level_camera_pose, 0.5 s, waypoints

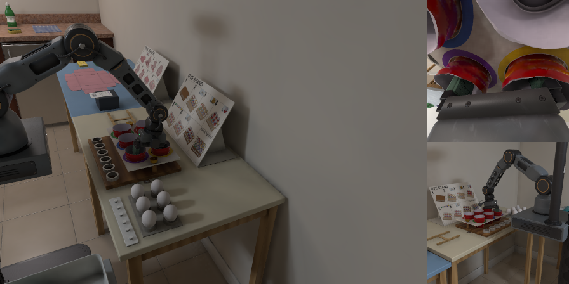R -218 652 1021, -20 97 -11, 85 22 47, 94. Base. Camera 705, 3 49 87, 100 -6 0
R446663505480597489585522547094 B500500500

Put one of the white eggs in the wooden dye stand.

R447645504480597489585523547094
